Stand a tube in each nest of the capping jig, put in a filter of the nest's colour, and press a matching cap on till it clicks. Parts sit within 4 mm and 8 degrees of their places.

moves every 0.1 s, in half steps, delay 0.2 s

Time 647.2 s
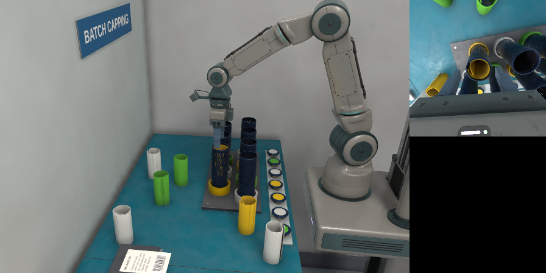C526 R510638527499600500521500598067e582534502

R413506426500500502500
R412512424
R414518424
R412520424500500502500
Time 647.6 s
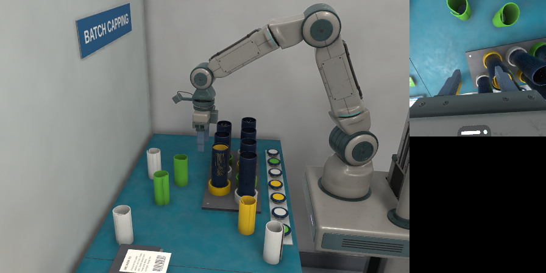C526 R495636514499600500521500598067e573538498

R412522424
R413522426500500504500
R414524426
R414526426
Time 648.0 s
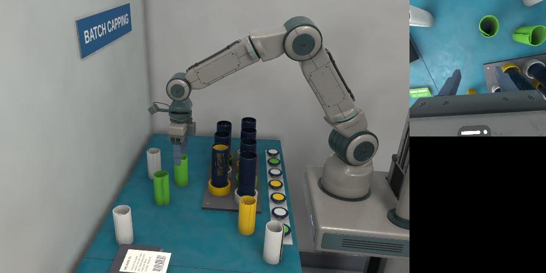C526 R480640501498600500521500598067e560546492

R414526426500500502500
R413528426
R414530426500500504500
R417534429
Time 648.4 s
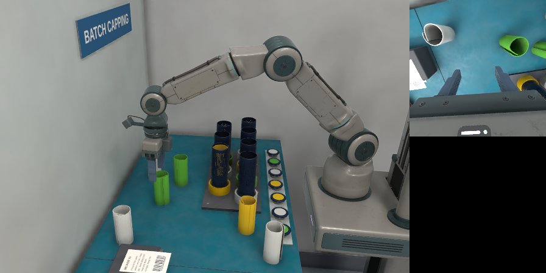C526 R463645486497600500521500598067e546558485

R426532438
R439532449
R459526465
R478520481
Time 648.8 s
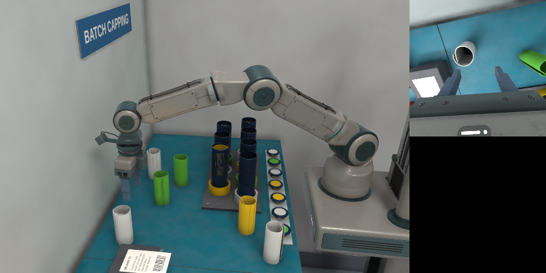C526 R446651471496600501521500598067e533577479

R491510493500500504500
hold
R500498500
hold
